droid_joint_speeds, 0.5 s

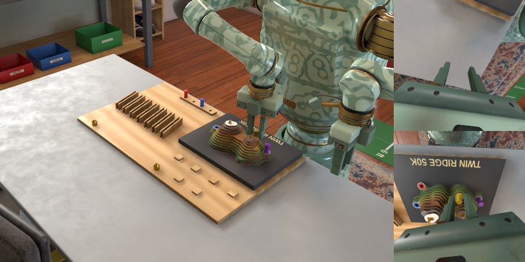R joints 108 -3 -104 98 -114 90 -127, 393 87 81, 0 1 -100, -36 93 1, 21. L joints 115 81 -100 129 127 -109 2, 397 355 144, 0 0 -100, -98 -18 0, 44. Torso joints 219. Base. Camera 1154 757 755, -53 -64 -56, -78 62 3

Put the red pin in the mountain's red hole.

[0.11, 0.11, 0.06, 0.14, 0.07, 0.05, -0.04, 0.75, 0.00, 0.00, 0.00, 0.00, 0.00, 0.00, 0.00, 0.60, 0.000, 0.000, 0.000, 0.000]
